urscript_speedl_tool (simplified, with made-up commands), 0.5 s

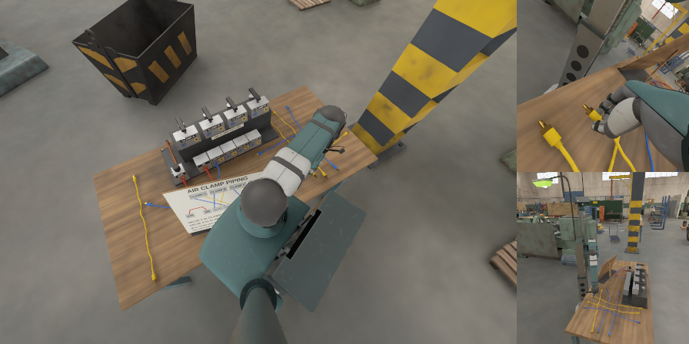R 299 950 484, 7 99 -10, -72 -2 -69, 8, tips 14 33 124, 21 60 126, 3 53 124. Base. Head -51 63. Camera 1811, 0 89 45, 100 0 0

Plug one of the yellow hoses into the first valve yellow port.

speedl(in_tool([-0.002, 0.022, -0.194, -0.30, 0.61, 0.44]), a=5)
rq_move(255)
set_thumb([0.002, 0.008, -0.003])
set_index([-0.001, -0.004, 0.000])
set_middle([0.001, -0.002, 0.000])
set_base([0.000, 0.000, 0.000])
set_head([0.00, 0.00])
